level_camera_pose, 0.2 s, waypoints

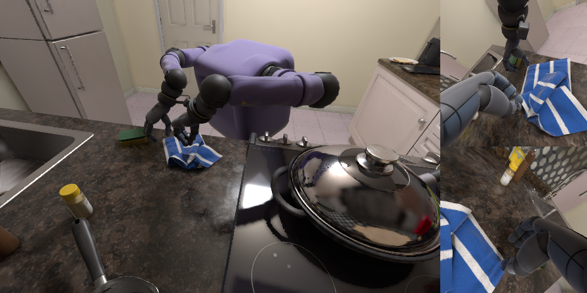R -210 409 596, 2 100 2, -81 2 -59, 35, tips 17 15 106, 26 66 106, 7 66 106. L -90 349 480, 0 100 0, 91 0 -41, 0, tips 17 -36 105, 26 -44 107, 7 -44 107. Camera 430, 1 61 79, 100 -1 0
R447602399502600502419502441035t500500500i500500500m500500500 L477587370500600500591500459000t500500500i500500500m500500500

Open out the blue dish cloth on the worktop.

R448602399502600502421503438036i500501500m500501500 L478587370500600500593500463000t499500500i500498500m500498500
